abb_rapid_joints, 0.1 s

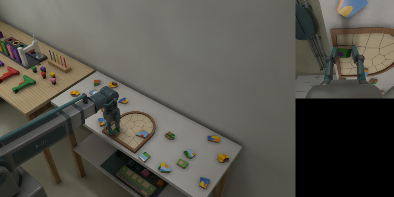R joints 3 85 48 48 0 -84 86, 606 -33 35, 1 -1 -100, 100 1 1, 41. Torso joints 603. Base. Camera -45 -809 1116, 57 48 -66, 63 -78 -2
MoveAbsJ [3.3,84.8,48.4,48.4,-0.3,-84.3,86.4], vmax, fine, tool0;
g_MoveTo 40.8;
Set_torso [602.8];
Set_base [0.0,0.0,0.0];

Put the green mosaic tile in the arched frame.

MoveAbsJ [3.3,84.4,48.6,48.6,-0.3,-83.9,86.4], vmax, fine, tool0;
g_MoveTo 51.0;
